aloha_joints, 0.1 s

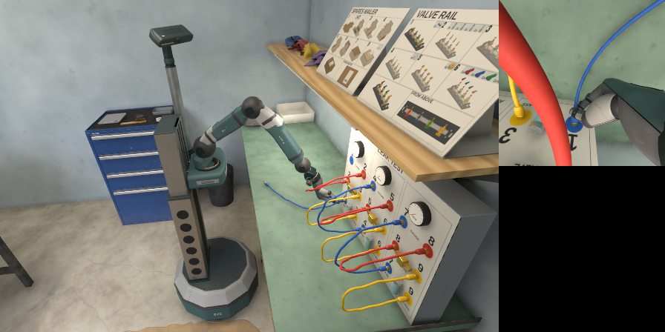R joints 22 45 101 -7 -163, 667 -267 80, 83 -52 -23, -9 28 -95, 0, tips 28 47 121, 20 61 128, 7 44 69. Torso joints 633. Base. Camera 189 -1246 909, 6 85 -52, 99 -10 -6
[0.378, 0.781, 1.769, -0.115, -2.848, 0.00, 0.028, 0.047, 0.121, 0.020, 0.061, 0.128, 0.007, 0.044, 0.069, 0.633, 0.000, 0.000, 0.000]

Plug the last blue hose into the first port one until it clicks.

[0.367, 0.829, 1.684, -0.101, -2.845, 0.00, 0.017, 0.055, 0.119, 0.019, 0.035, 0.119, 0.007, 0.044, 0.069, 0.632, 0.000, 0.000, 0.000]
